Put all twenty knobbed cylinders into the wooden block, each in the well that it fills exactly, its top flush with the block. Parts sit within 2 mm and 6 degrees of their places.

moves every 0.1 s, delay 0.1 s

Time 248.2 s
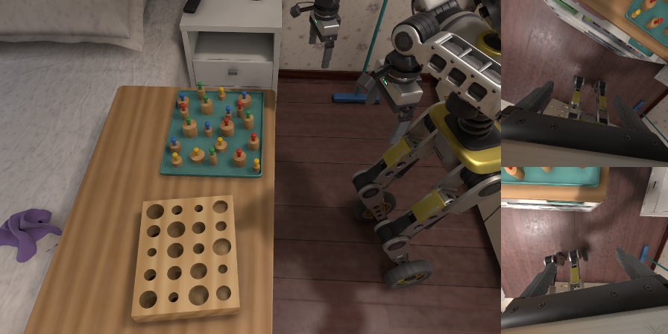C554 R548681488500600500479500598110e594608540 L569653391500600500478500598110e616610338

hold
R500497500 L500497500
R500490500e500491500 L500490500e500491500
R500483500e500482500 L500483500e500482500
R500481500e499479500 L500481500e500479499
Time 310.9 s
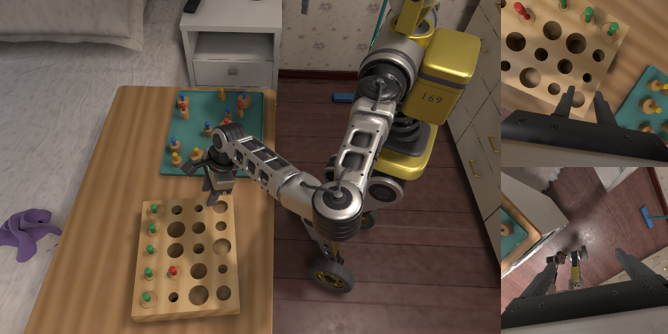C554 R548673545500600500546500589110e617600556 L470707378470595490470500595037e533645330

L520501550500513500500
L519500550501513500500
L519500550501513500500
L520502551500514499500e466500525
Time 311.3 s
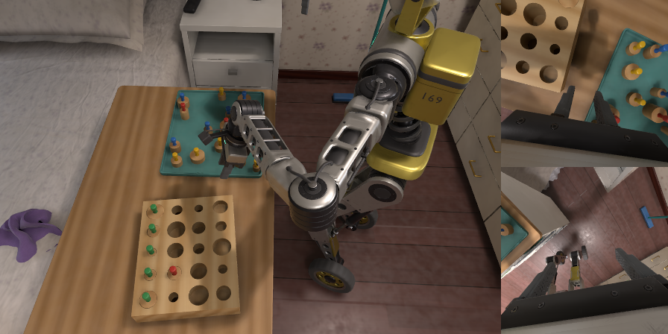C554 R548673545500600500546500589110e617600556 L478707400469595496489500599037e523646336

L519505546500513499500e467498527
L515507538500510500500e474501524
L510508525500506500500
L505508511
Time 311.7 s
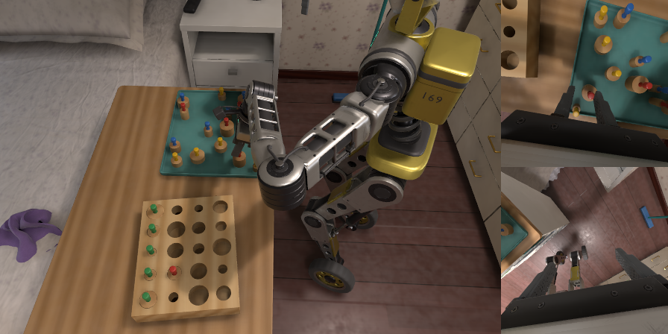C554 R548673545500600500546500589110e616600556 L486709419469595502507500600037e510646347

L501506502501501500500
L500503500
hold
hold
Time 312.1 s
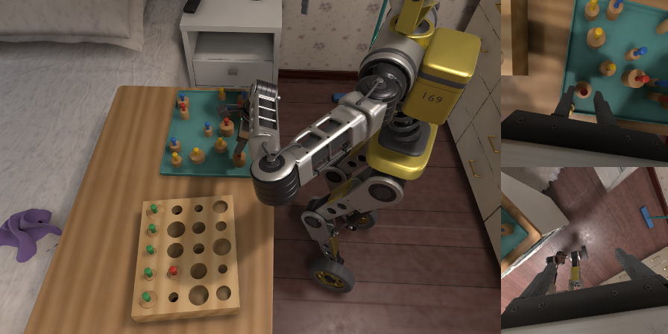C554 R547673545500600500546500589110e616600556 L487711422469595503509500600037e508647349

L500512500
L500522501
L500522501
L500514500
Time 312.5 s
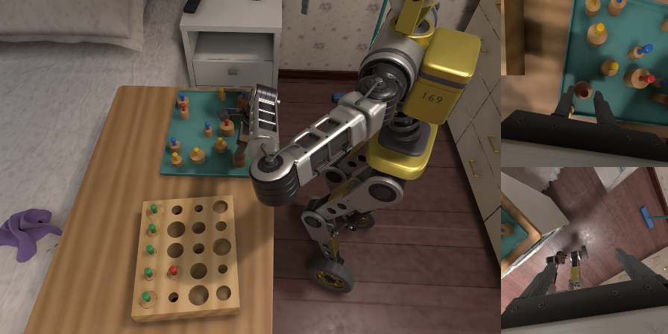C554 R548673545500600500546500589110e616600556 L487716422469595503509500600037e507649350

L500506500
L500502500
hold
hold
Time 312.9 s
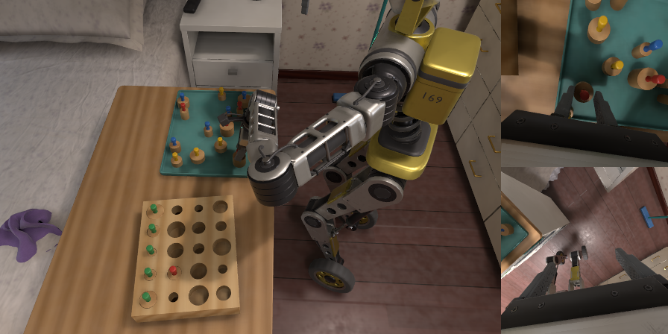C554 R548673545500600500546500589110e616600556 L487720422469595503509500600037e507650350

L500499500500500500464
hold
hold
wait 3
L500485500
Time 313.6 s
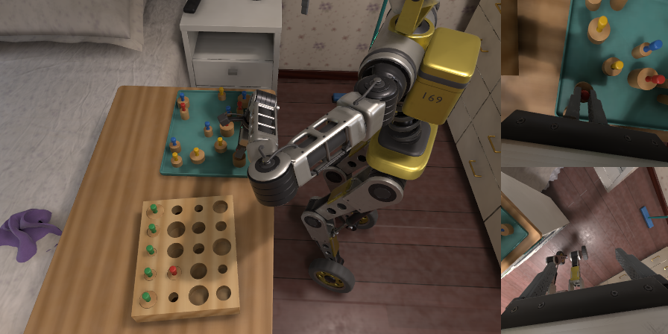C554 R548673545500600500546500589110e616600556 L487720422469595503509500600015e507650350

L499470498500499500500
L494461487500496500500
L487461474499493500500
L481469461499490500500
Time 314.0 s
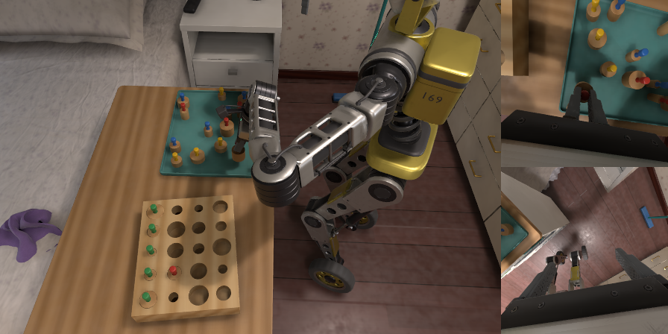C554 R548673545500600500546500589110e616600556 L486709420469595503507500600015e509647347

L477480453500488500500
L475489449500486500500
L475494448500486500500
L475498449499486500500
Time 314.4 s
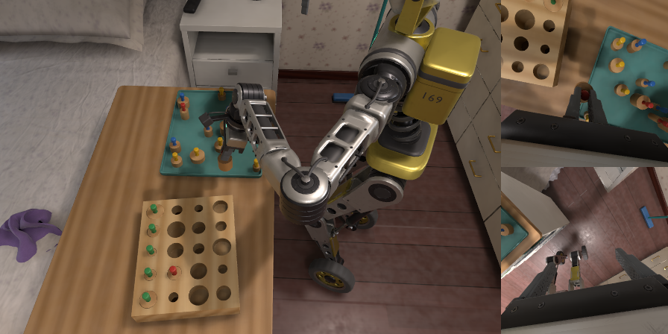C554 R548673545500600500546500589110e616600556 L477699401469595497490499599015e522645336

L475499449499486500500
L475500448500486500500
L475500448500486500500
L475500448500486501500
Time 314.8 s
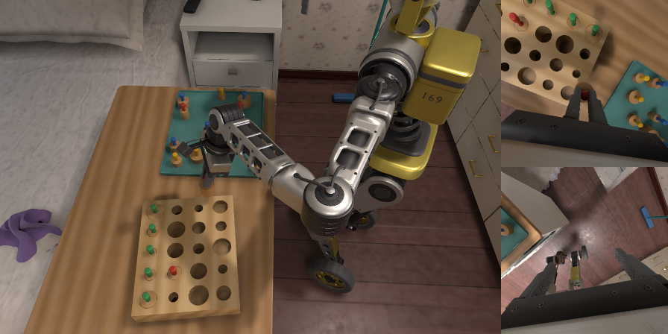C554 R547673545500600500546500589110e617600556 L466699379471595491470500595015e531644331

L475500449499486501500e504502498
L475501448499486500500e500503500
L476502450500486500500e496502502
L480507459500488501500
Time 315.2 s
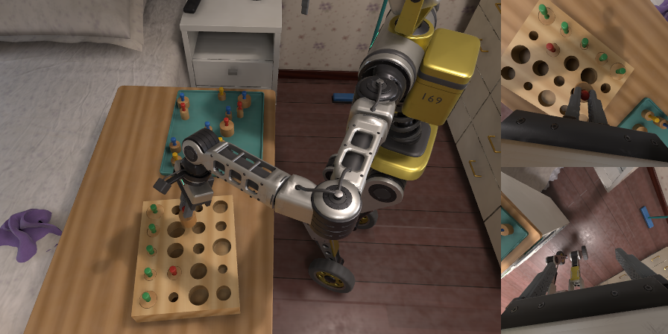C554 R548673545500600500546500589110e617600556 L455699357474595485451500587015e533645330

L485512470499492501500
L492512484499496500500
L497508495
L500504500
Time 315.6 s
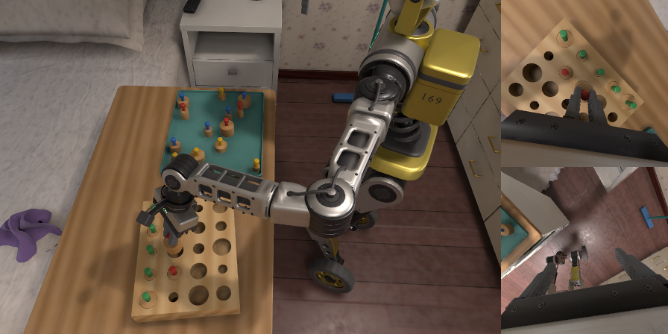C554 R547673545500600500546500589110e617600556 L449703344475595482440500580015e531645331

hold
hold
L500500500
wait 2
L500505501
L500509502
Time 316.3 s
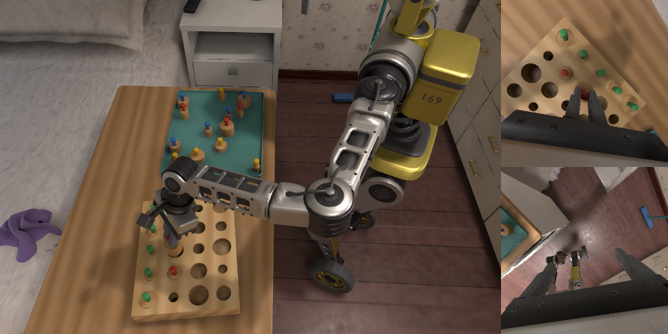C554 R548673545500600500546500589110e617600556 L449704344475595482440500580015e530645331

L500511501
L500511501
L500513500
L500515500
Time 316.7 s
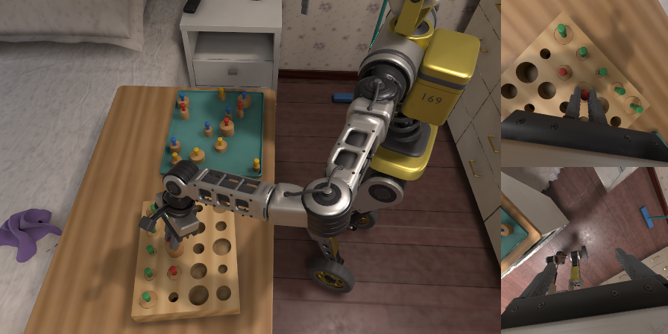C554 R548673545500600500546500589110e617600556 L449708344476595482440500580015e530645332

L500516500
L500514500
L500510500
L500507500
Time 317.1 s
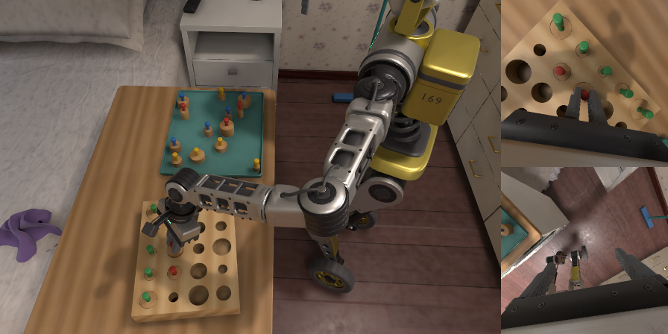C554 R547673545500600500546500589110e617600556 L449715344475595482440500580015e529646332

L500504500
hold
hold
L500501500500500500522
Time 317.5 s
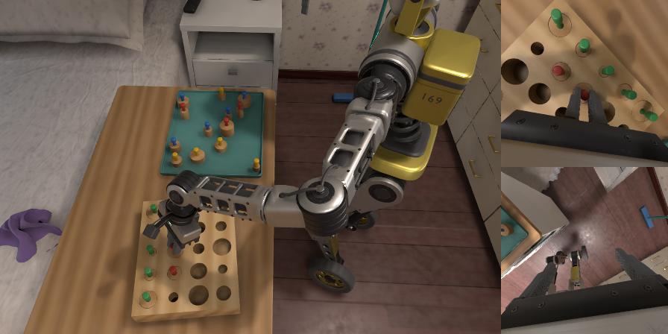C554 R548673545500600500546500589110e617600556 L449716344475595481440500580015e528646332

hold
hold
hold
L500493501
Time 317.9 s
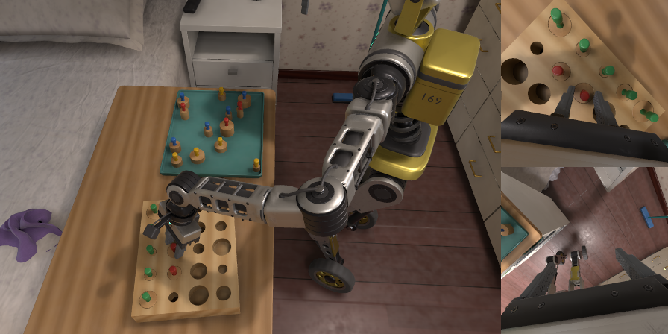C554 R548673545500600500546500589110e617600556 L449717344475595481440500580037e528646332

L501480503500501500500
L504475515500504500500
L508481534500509500500
L511490548500512500500
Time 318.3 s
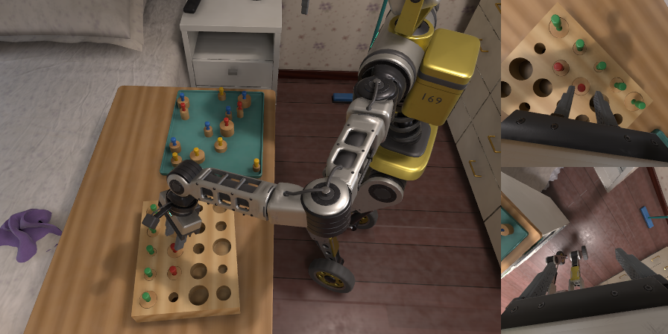C554 R548673545500600500546500589110e617600556 L450709349474595483443500582037e530645332

L512496552500514500500
L513498553500514500500
L513499553500514500500
L513500553500514500500
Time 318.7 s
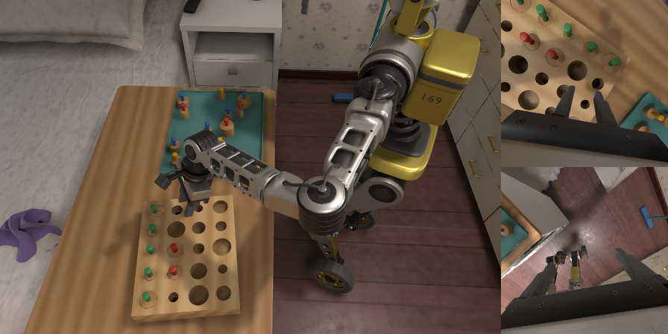C554 R548673545500600500546500589110e617600556 L455707371471595488461500592037e528645333

L513500553500514499500
L513500554500514499500
L513500554500514500500
L513500553501514500500e476501518
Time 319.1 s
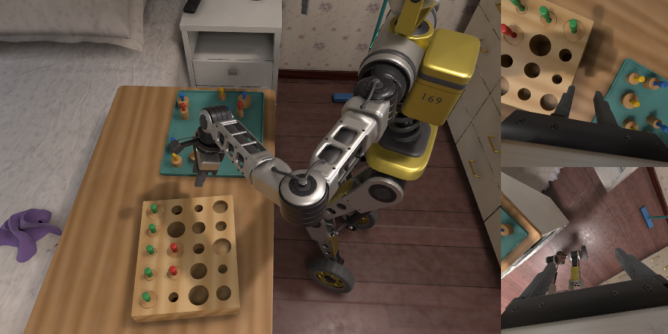C554 R548673545500600500546500589110e617600556 L461707393470595493481501598037e520647338

L513500553501514500500
L513500553500514500500
L514501553500514500500
L513500553500514500500
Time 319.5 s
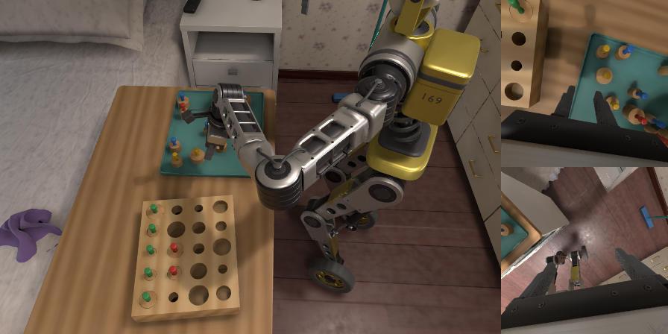C554 R548673545500600500546500589110e617600556 L467707416469595500501501600037e510648347

L514500553500514499500
L514501553501514499500e477501536
L513501553501514500500
L512503549500513500500
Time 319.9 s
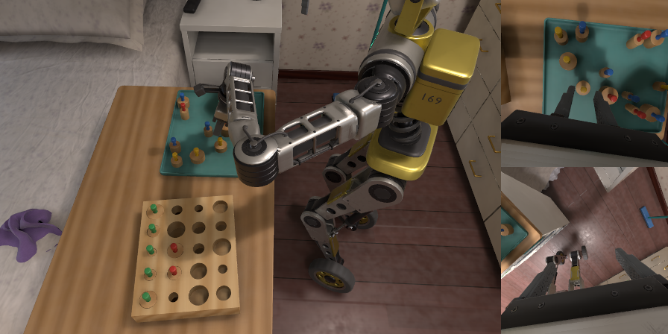C554 R548673545500600500546500589110e617600556 L473708438470595507522500598037e499650361

L511507541500511500500
L507509527501507500500
L503508512
L501506502
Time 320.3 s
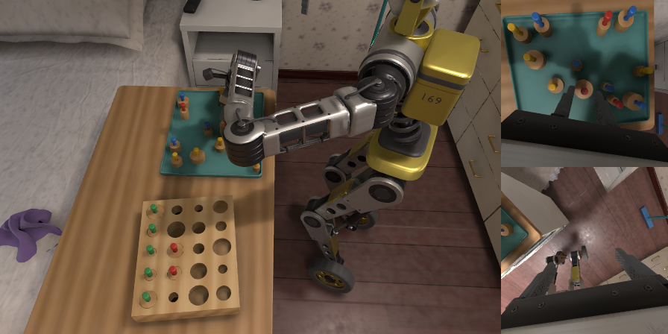C554 R547673545500600500546500589110e617601556 L476710453471595511535500594037e493652375

hold
hold
hold
L499512500
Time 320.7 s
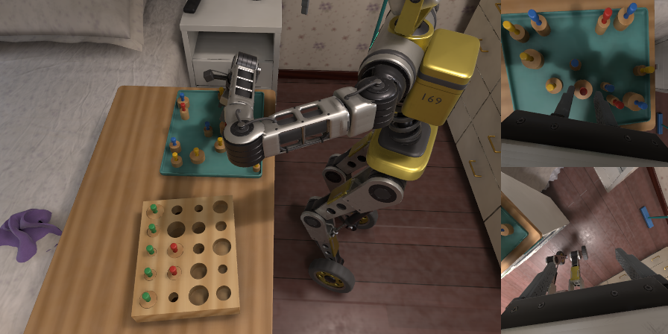C554 R548673545500600500546500589110e617601556 L477711453471595511535500594037e493652376

L499523500
L500522499
L500513500
L500506500
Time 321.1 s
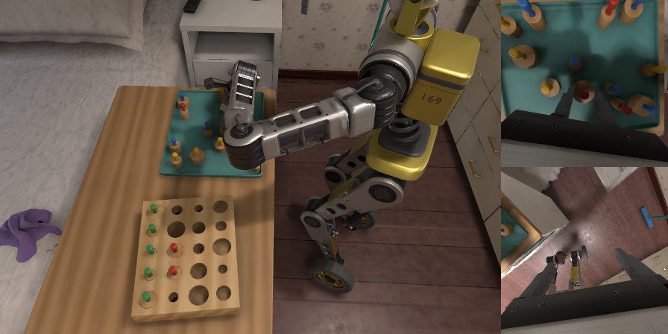C554 R547673545500600500546500589110e617601556 L476719453471595511535500594037e494655376

hold
hold
L500500500500500500464
hold
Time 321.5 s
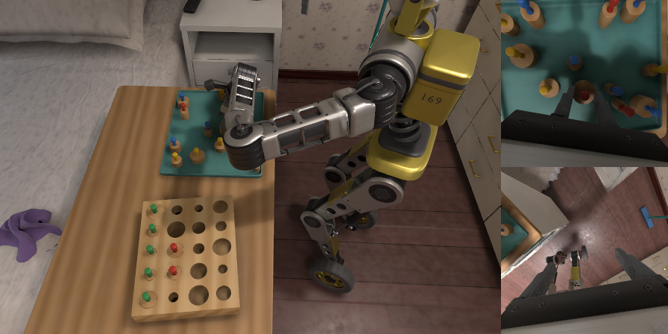C554 R548673545500600500546500589110e617601556 L476720453471595511535500594034e494656376

hold
hold
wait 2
L500485500
L499470497
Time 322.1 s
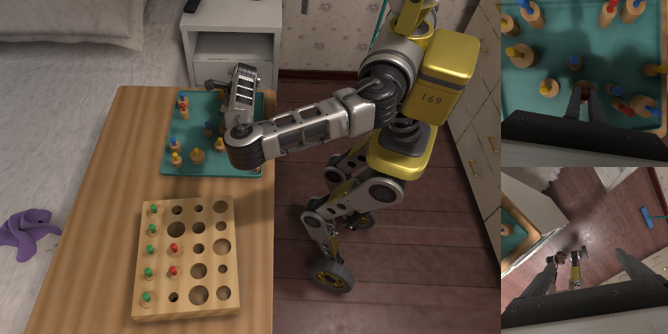C554 R548673545500600500546500589110e617601556 L477719453471595511535500594014e494656376

L496460486500497500500
L492460473500493500500
L487468460500489500500
L485480451499486500500
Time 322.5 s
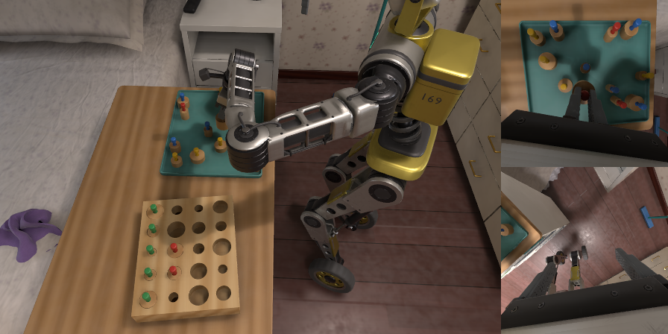C554 R548673545500600500546500589110e617601556 L474703446470595510528499596014e495650370

L483489446499485500500
L483494445500485500500
L483497445500485500500
L484500445499485500500
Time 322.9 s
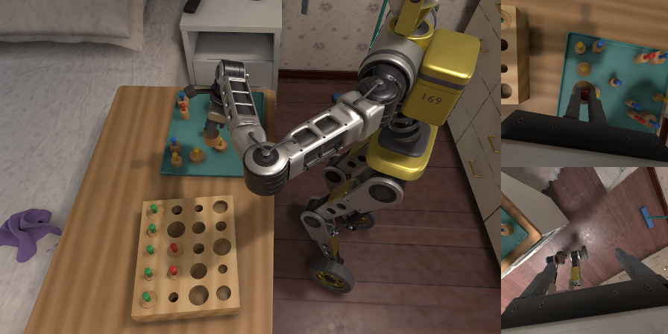C554 R548673545500600500546500589110e617601556 L467699423469595503507499600014e504647354

L483500444499485500500
L483500444500485500500
L483500445500485500500
L484500445500486500500
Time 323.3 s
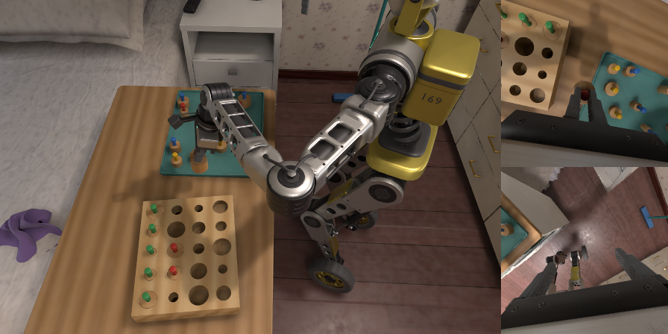C554 R548673545500600500546500589110e617601556 L460699399470595496485500599014e514647342

L484500445500486500500
L484500445500485500500
L484501445499485500500
L484503447499485501500
